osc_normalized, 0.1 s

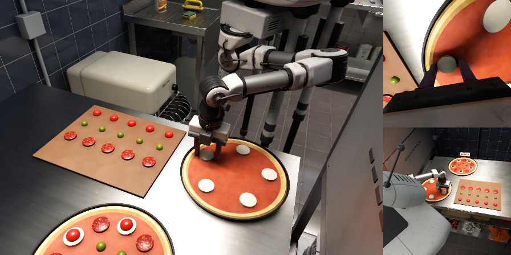R 579 228 26, 0 0 -100, -49 87 0, 51. Base. Camera 1020 640 614, -52 -58 -63, -76 64 4

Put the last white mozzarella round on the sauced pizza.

[0.000, 0.001, 0.066, 0.000, 0.000, 0.000, -0.05, 0.000, 0.000, 0.000]
